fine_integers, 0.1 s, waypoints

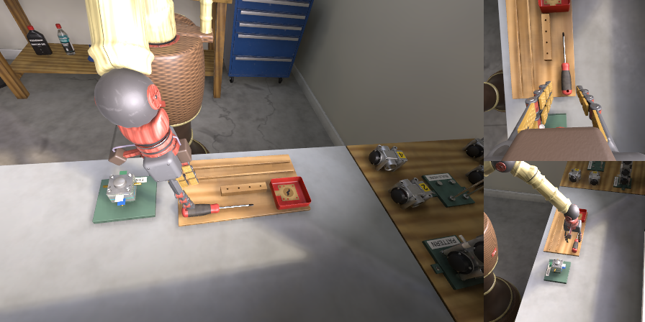R 664 138 118, -1 25 -97, 100 7 0, 54. Camera 952 172 601, -61 17 -77, 12 98 13
66438,13828,11848,-20150,-21543,-2552,5381

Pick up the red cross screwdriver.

66544,14884,8947,-20138,-21515,-2710,5382
